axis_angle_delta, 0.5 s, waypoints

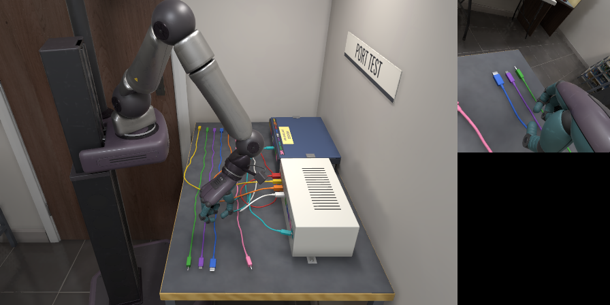R 248 -327 55, 2 -1 -100, -97 -22 -1, 7, tips 18 31 107, 18 63 108, 6 44 74, -10 40 66, -21 39 59. Base. Camera 104 -1018 710, 21 82 -52, 97 -26 -1

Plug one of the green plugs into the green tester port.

position: -8.6 -3.5 -3.1; rotation: 0.02 0.03 -1.00 28.3; gripper: 0.7; thumb: 0.0 0.0 0.0; index: 0.0 0.0 0.0; middle: 0.0 0.0 0.0; ring: 0.0 0.0 0.0; little: 0.0 0.0 0.0
base: 0.0 0.0 0.0
